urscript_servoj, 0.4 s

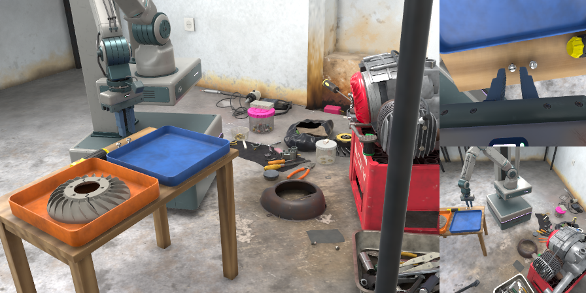R joints 103 41 33 106 -32 44 -25, 160 -488 464, -1 1 -100, -45 -89 0, 21. Torso joints 103. Base. Camera 746 -1589 952, -25 87 -42, 97 25 -6
servoj([1.8026, 0.7093, 0.5834, 1.8474, -0.5595, 0.7621, -0.4397])
rq_move(205)
set_torso([0.103])
set_base([0.000, 0.000, 0.0000])

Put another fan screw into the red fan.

servoj([1.7774, 0.7457, 0.5519, 1.8488, -0.5824, 0.7207, -0.4198])
